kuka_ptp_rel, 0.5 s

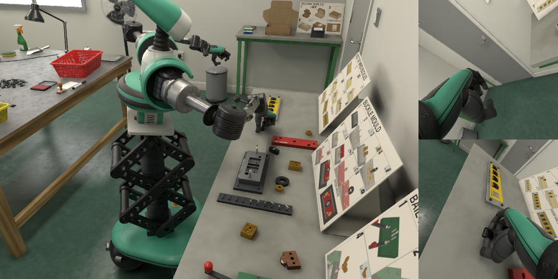R joints 86 62 -93 120 64 -45 23, 470 -117 -5, 1 1 -100, 73 69 1, 11, tips 17 28 106, 18 64 107, 6 43 72, -10 40 64, -21 39 58. L joints 79 117 -80 133 38 -34 51, 441 468 129, 37 24 -90, -92 -4 -39, 14, tips 17 -27 106, 17 -67 108, 6 -44 74, -10 -40 66, -21 -39 60. Torso joints 221. Base. Camera -50 -1347 731, 19 84 -51, 98 -22 -1

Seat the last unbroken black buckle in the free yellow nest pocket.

R: PTP_REL {A1 1.57, A2 0.27, A3 1.27, A4 0.71, A5 2.78, A6 -1.70, A7 -1.34}
R: GRIP(6.7)
R: SET_thumb({thumb_x 0.0, thumb_y 1.3, thumb_z -0.6})
R: SET_index({index_x 0.0, index_y -2.6, index_z -0.7})
R: SET_middle({middle_x 0.1, middle_y 0.1, middle_z -4.5})
R: SET_ring({ring_x 0.1, ring_y -0.1, ring_z -3.1})
R: SET_little({little_x -0.2, little_y 0.6, little_z -2.6})
L: PTP_REL {A1 0.01, A2 0.15, A3 -0.05, A4 0.06, A5 -0.02, A6 0.11, A7 0.02}
L: GRIP(13.9)
